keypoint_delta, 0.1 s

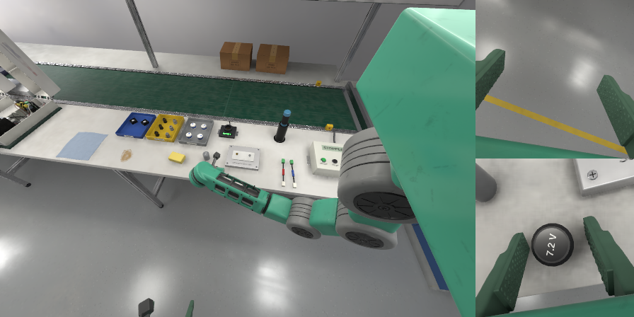R -110 733 438, 9 82 57, 99 -1 -15, 60. L -193 635 -83, -6 92 40, 100 6 1, 104. Base. Camera 749, 0 82 57, 100 0 0

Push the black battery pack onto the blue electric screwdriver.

R500500500540499494460500506 L500500500 B500500500
